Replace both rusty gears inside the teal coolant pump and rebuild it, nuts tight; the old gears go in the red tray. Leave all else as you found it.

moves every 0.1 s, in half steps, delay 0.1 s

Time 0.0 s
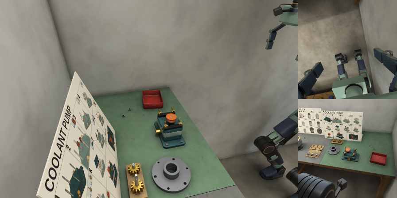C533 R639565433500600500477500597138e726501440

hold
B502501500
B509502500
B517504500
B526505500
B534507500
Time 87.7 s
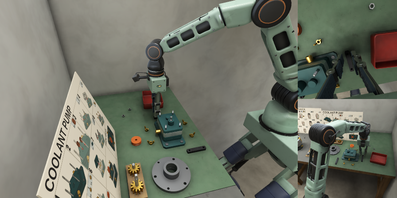C533 R505619411501600500479500598025e582515389

R519404460500500500540
R529410438500500500540
R538426422500500500540
R542456413501500498540
R540488417499500497540
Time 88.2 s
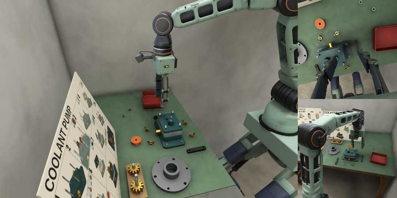C533 R511595398500600500478500598072e596508386

R527542442499500497532
R512582472
R503582491
R501554498
R502526501499500502500
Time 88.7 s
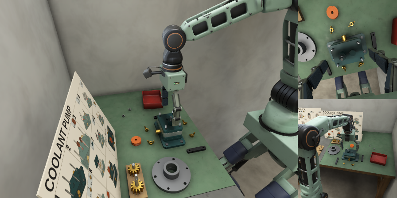C533 R517606385501600501478500598118e599507383

R500508500
hold
hold
R499510502
R499520502
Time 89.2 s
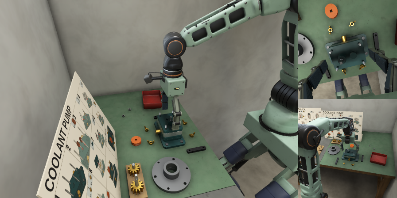C533 R517609385500600500478500598118e598507383

R500524500
R500520500
R502512501
R500504500
hold
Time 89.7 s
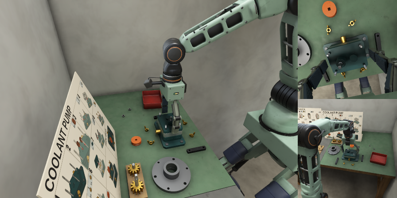C533 R517614385500600500478500598118e597508383

R500500500500500500460
R500500500500500500460
R500500500500500500460
R500500500500500500460
R500500500500500500490
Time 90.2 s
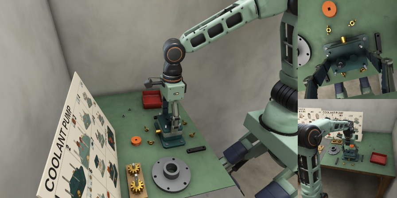C533 R517614385500600500478500598102e597508383

R500500500500500500490
R500500500500500500490
hold
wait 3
R498468499
R498430499
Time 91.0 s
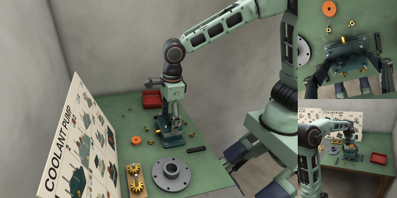C533 R517614385500600500478500598101e597508383

R500390500
R504378495
R522430461
R542498424
R553540406
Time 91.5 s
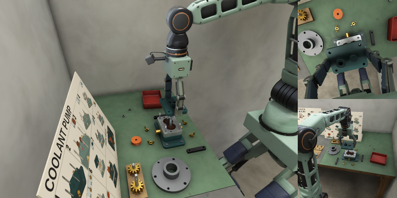C533 R519591382500600500478500598101e605505384

R554548409
R553552413
R551552410
R551554412
R549558416
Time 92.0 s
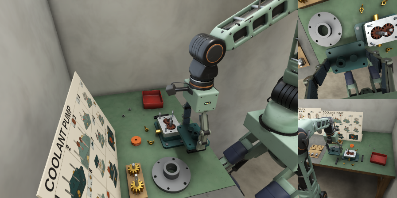C533 R534606354500600501478499598101e611503381

R544566424
R538570437
R522564461
R507548487
R499532502
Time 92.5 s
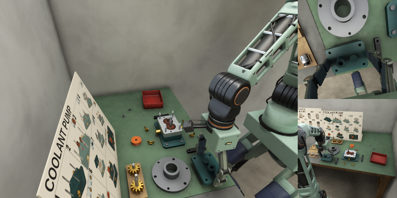C533 R543623339500600501478499598101e608505374

R499520502498500499500e493504489
hold
hold
hold
R500502500500500500517
hold
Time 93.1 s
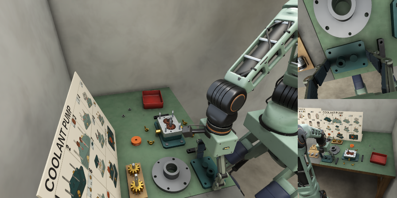C533 R543628339500600500478500598101e606506372

hold
hold
hold
hold
R500482500
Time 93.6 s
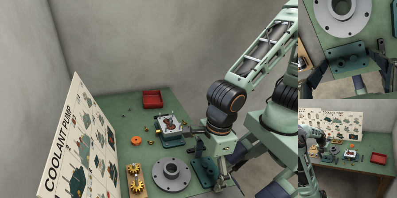C533 R543628339500600500478500598119e605506372

R500460500
R500436500
R495424507500500500460
R476424538500500500460
R455432573500500500460
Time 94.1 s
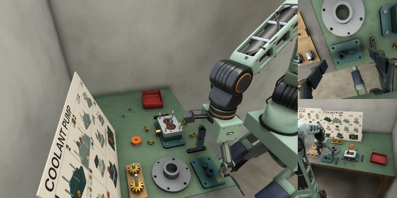C533 R542613340500600500478500598117e611504376

R441442594501500498460
R440450597501500498460
R439456599502500501460
R440458602502500501460
R441468600502500501463
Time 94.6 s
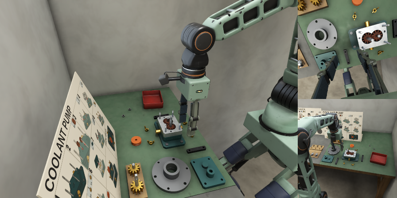C533 R527598366500600500478500598052e610503381

R444484590
R466510554
R489530519
R500526500
hold
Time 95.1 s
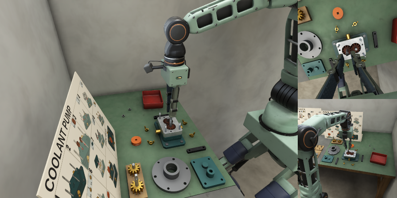C533 R518599381501600500478500598022e602506383

hold
hold
R501512498
R501528498
R500542500
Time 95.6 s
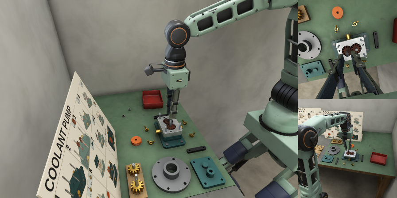C533 R518601381500600500478500598022e602506383

R502548501
R502532501
hold
hold
R500500500500500500478
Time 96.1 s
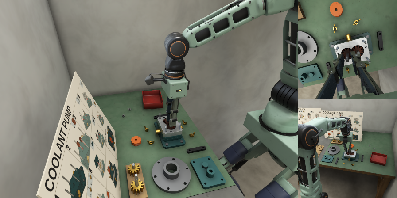C533 R518609381500600500478500598022e599507382

hold
hold
hold
hold
hold
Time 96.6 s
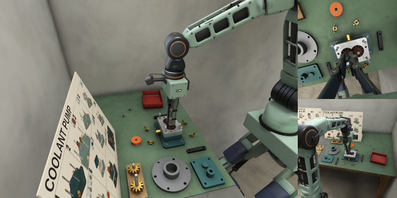C533 R518609381500600500478500598009e599507382

hold
hold
R500468500
R499432502
R496402511
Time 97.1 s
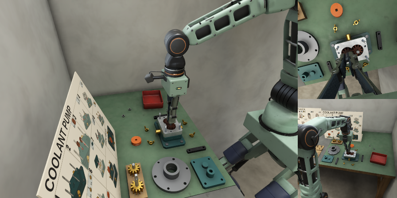C533 R518607381500600500478500598009e600506382

R493396525
R488412557
R483442589
R478484609
R476514615
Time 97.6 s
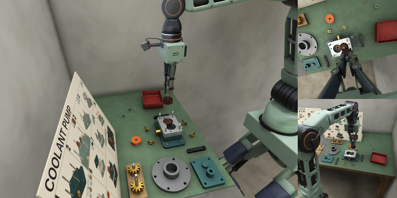C533 R515583396500600500478500598009e602505386

R477534613
R477540613
R477542613
R477542613
R479540611
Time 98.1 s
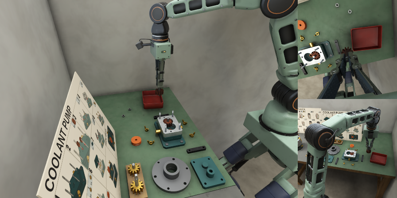C533 R508593427501600500478500598009e590511394

R480538610e448538539
R483532589
R486526567
R492512535
R497502509
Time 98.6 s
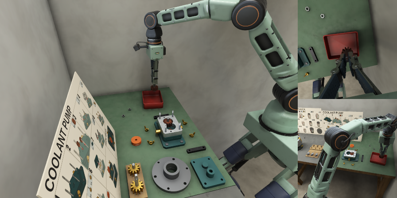C533 R504602451501600500478500598009e578520404

hold
hold
R502534501
R502564501
R499560502
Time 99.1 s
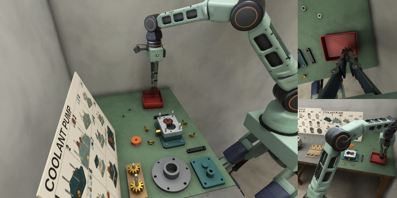C533 R504607452500600500478500598009e577521405

R502538501
R502516501
R500504500
R500502500
hold
R500502500500500500513
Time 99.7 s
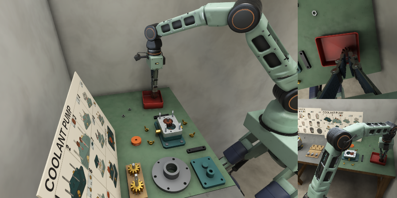C533 R504614452500600500478500598009e575522405

hold
hold
hold
hold
hold
R500466500
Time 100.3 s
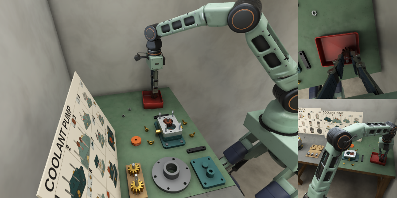C533 R504614452500600500478500598022e575522405

R501434492
R511438453
R519466407
R521484382
R523492377
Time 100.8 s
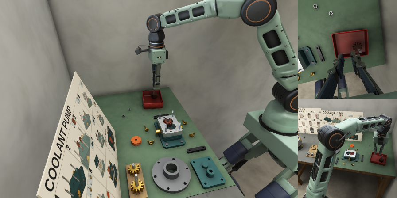C533 R507602438500600501478499598022e582516400

R522498380
R522500378
R524500379
R524504381
R522512391
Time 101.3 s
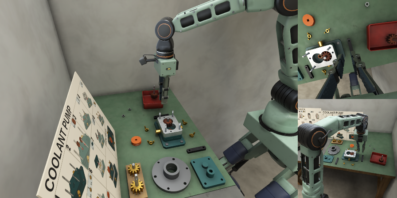C533 R513602405500600501478499598022e595509388

R519520407
R511522446
R504520482
R500512500
R499504502
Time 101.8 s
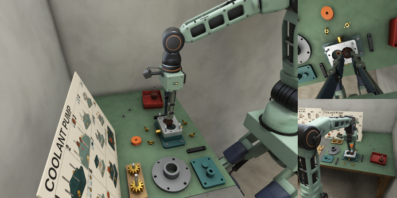C533 R516607389500600501478499598022e599507384

hold
hold
R500512500
R500524500498502499500
R498526499
R500522500500500500500
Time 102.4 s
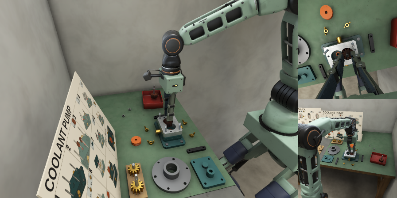C533 R516610389500600500479500598022e597508384

R500512500
R500504500
hold
R500500500500500500478
hold
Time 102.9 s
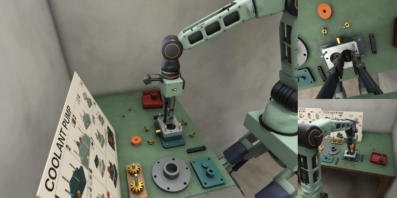C533 R516613389500600500479500598022e596508383

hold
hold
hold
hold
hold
